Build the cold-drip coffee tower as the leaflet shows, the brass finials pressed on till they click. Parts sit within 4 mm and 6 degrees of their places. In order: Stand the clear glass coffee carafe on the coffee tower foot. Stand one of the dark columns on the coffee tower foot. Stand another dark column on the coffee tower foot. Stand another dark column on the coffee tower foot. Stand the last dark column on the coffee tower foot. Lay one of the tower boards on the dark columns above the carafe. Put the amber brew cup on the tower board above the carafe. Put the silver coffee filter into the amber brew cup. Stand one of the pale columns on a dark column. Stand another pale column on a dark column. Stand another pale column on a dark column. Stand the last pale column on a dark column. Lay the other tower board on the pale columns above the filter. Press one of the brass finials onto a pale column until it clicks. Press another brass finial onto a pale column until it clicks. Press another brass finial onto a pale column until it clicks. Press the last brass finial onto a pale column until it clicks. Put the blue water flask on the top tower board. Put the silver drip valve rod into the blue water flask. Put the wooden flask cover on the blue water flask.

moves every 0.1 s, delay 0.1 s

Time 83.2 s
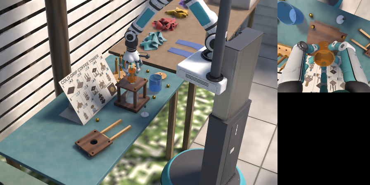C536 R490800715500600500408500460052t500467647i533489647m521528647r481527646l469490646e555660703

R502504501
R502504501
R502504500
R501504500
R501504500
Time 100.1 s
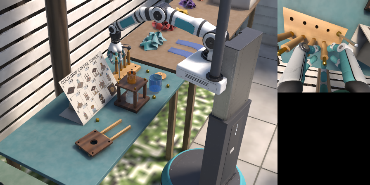C536 R461828793500600500406500466042t500471647i527491646m517523646r483523647l473491646e535715742

hold
R503499499
R503499498t500502500i499501500m499499500r502498500l501500500
Rt500505500i496502500m497497500r504495500l504501500
Rt500508500i493503500m495494500r505493499l507502500
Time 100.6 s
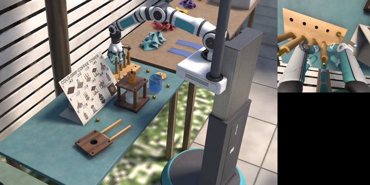C536 R461828792500600500406500467040t500472647i527491646m517523646r484522647l473491646e535715742

Rt500510500i490503500m494492500r506491499l510503500
Rt500511500i489503500m493491500r507491500l511504500
Rt500505500i490503500m494492500r503496500l510503500
Rt500501500i498501500m498498500r500500499l505502500
Rt500506497i494502496m496494496r505494496l505502497
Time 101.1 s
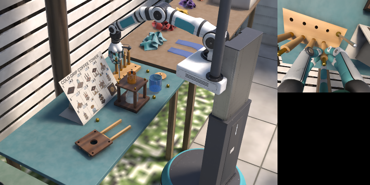C536 R461828792500600500406500467019t500483648i517494648m510515648r489514648l484495648e535715742

Rt500514492i484506489m490486489r512485489l515505489
Rt500519489i475508483m485478483r516478484l524508483
Rt500520488i474509482m484477481r517477482l525508482
Rt500521487i472509480m483476480r517476481l526508481
Ri472510480
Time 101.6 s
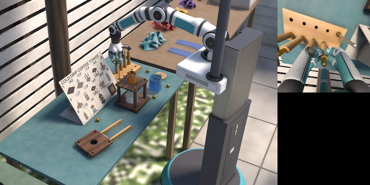C536 R461828792500600500406500467016t500485647i516494646m510514647r491513646l486495646e535715742

Rl526509481
hold
R502497500
R502490500
R502481500
R502468499
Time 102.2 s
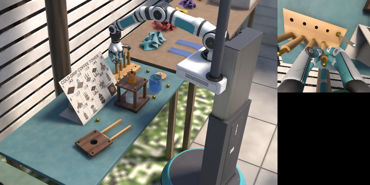C536 R461826792500600500406500467016t500485646i515495646m510514647r491513646l486495646e535714742

R502456496
R504450490
R508451484
R510453477
R511456472
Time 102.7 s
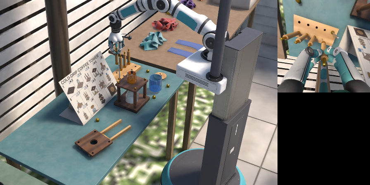C536 R462804788499600500406500467016t500485646i515495646m510514647r491513646l486495646e539695738

R513459468
R515463465
R515466462
R516468460
R516471458
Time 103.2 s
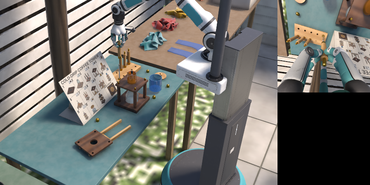C536 R469783770499600500406499467016t500485646i515495646m510514647r491513646l486495646e549673725

R517474456
R517477455
R518480455
R518483454
R518485452i473511480r517478481l525509481
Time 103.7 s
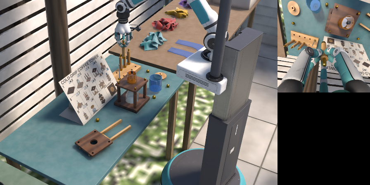C536 R477769745499600500406500467016t500485646i515495646m510514647r491513646l486495646e561658711

R519488451
R519492451
R519497452m484475479l525508482
R519503452
R518511453
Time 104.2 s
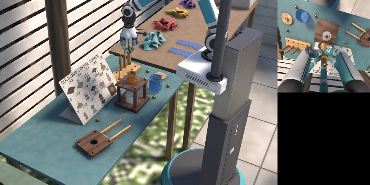C536 R487764718500600500406500467016t500485646i515495646m510514647r491513646l486496646e573650700

R516519457
R514528465
R511533475
R507532486
R504527494
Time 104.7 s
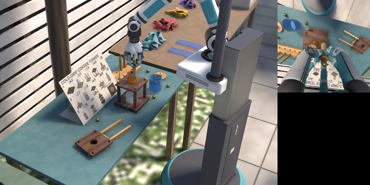C536 R494777696500600500406500467016t500485646i515495646m510514647r491513646l486495646e573649694

R502519498
R502511499
R502504500
hold
hold
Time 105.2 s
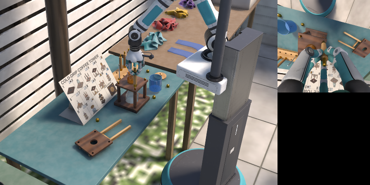C536 R495787695500600500406500467016t500485646i515495646m510514647r491513646l486495646e567652694

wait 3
R501502500
R501505500
R501508501
R502510501
R502511501
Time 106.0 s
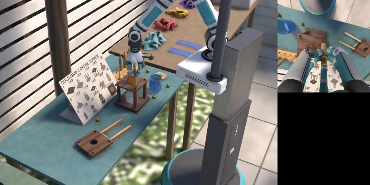C536 R495789695500600500406500467016t500485646i515495646m510514647r491513646l486495646e566653694

R502510501
R502506500
R502501500
hold
hold
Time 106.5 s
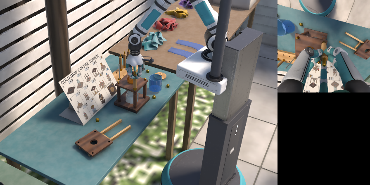C536 R495794695500600500406500467016t500485646i515495646m510514646r491513646l486495646e563654694

Rt500511494i485506491m491486491r509488492l513505492
Rt500501500i499500500m500499500r500499500l501500500
Rt500499500i501500500m500501500r500501500l499500500
hold
Rt500500499i500500499m500500499r500500499l500500499
Rt500499499i500500499r500500499l499500499
Rt500495499i504499499m503503499r497503499l496499499
Rt500493500i506498500m504505500r496505500l493498500
Rl495498501
Rt500498500i502499500m501501500
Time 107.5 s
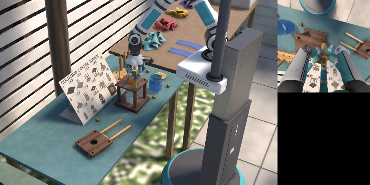C536 R495794695500600500406500467027t500478646i520493646m513518646r488517646l481494645e563655694

Rr500501500
hold
hold
R501491500
R501481500t500497500i502500500m501502500r498502500l497499500
R502472500t500495500i505499500m503504500r497504500l495498500
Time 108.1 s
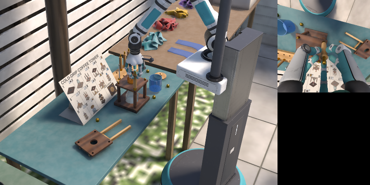C536 R495791695500600500406500467032t500476646i523492646m514519646r486520646l478493647e564654694

R502468501
R500471508l497499500
R497478517
R492488531
R489496544
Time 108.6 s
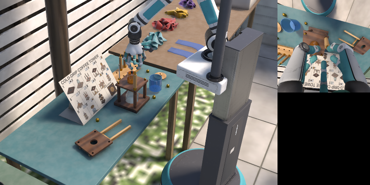C536 R494777700500600500406499467041t500472646i527491646m517523646r483523646l473491646e573650695

R488502550
R488505551501500500500
R488507551
R488508551
R489510550
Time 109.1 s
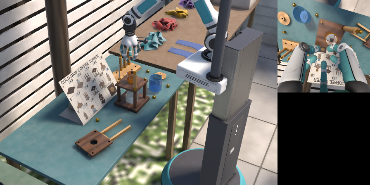C536 R487780728500600500406500467041t500472646i527491646m517523646r483523646l473491646e565654704

R489512550
R488512550
R488513549
R489514549
R489515549
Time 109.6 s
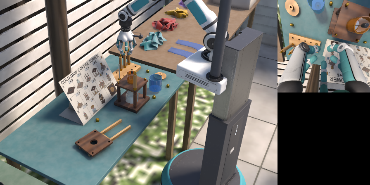C536 R479787756501600499406500467041t500471646i527491646m517523646r483523646l473491646e555664718

R489516548
R489517548
R488518548
R489519547
R490521545
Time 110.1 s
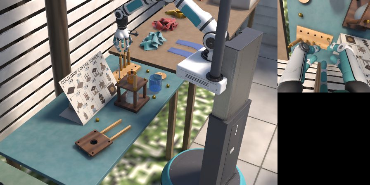C536 R473797783501600500406500467041t500471646i527491646m517523646r483523646l473491646e546680733

R490523543
R492525535
R494527526
R497530514
R500533504
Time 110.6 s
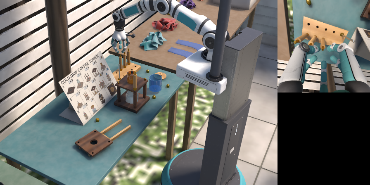C536 R468812802501600500406500467041t500471646i527491646m517523646r483523646l473491646e541703745

R501531500
R501527500
R501519500
R502512500
R502505500
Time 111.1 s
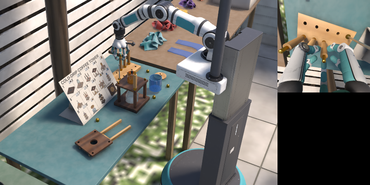C536 R467826803500600500406500467041t500471646i527491646m517523646r483523646l473491646e538715747

hold
hold
R502498499
Rt500501500i499500500m499499500r501499500l501501500
R502499500t500504500i496501500m497496500r503496500l505502500
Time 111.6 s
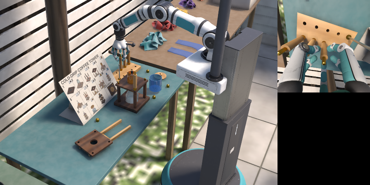C536 R468827803500600500406500467041t500472646i527491646m517523646r483523646l473491646e538716747

Rt500508500i493502500m495493500r505493500l508503500
Rt500510500i490503500m494492500r506492500l510503500
Rt500511500i489504500m493491500r506491500l511503500
Rt500504500i496501500m498497499r502497499l502501499
Rt500505497i492503495m494492495r506492495l509503495
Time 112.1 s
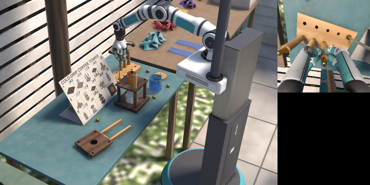C536 R468827803500600500406500467019t500483647i517494647m510515648r490515647l484495647e538716747

Rt500512491i482506487m488483486r512484487l519506487
Rt500519487i474508481m483476480r516478481l526509481
R502498500t500516490i479507485m486480484r514481485l522507485
Rt500511494i484506490m489484489r510486490l516505490
hold
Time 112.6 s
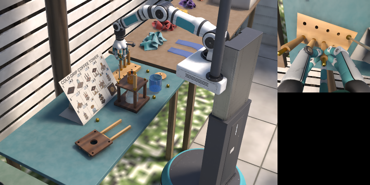C536 R468827803500600500406500467016t500484645i516495645m509513645r491513645l485495645e538716747

hold
R502490499t500512493
R502481499
R502472498
R505467494t500513493i482506489m488483487r511485489l518506489
R510465483t500515491i480507487m487480485r513483487l520507487
